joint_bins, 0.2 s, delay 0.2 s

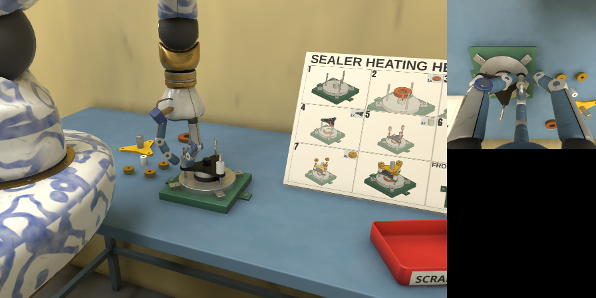R joints 57 34 41 136 -53 28 -31, 354 -108 79, -1 0 -100, 50 87 -1, 18, tips 0 -17 146, 15 8 147, -16 8 147. Torso joints 584. Base. Camera -280 -458 404, 85 35 -39, 38 -92 0

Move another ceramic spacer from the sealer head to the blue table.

128 128 128 128 128 128 128 14 128 131 128 125 126 128 131 126 128 128 128 128 128
